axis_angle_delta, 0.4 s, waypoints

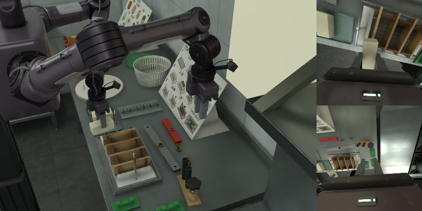R 526 -341 392, 0 1 -100, -1 -100 -1, 24. L 278 39 150, 0 0 -100, 16 -99 0, 40. Base. Camera 124 -1076 1008, 28 77 -58, 94 -35 -2

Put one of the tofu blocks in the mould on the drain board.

right position: 0.0 0.0 0.0
left position: 6.2 -15.1 -0.6; rotation: -0.02 -0.02 -1.00 8.8; gripper: 3.9
base: 0.0 0.0 0.0
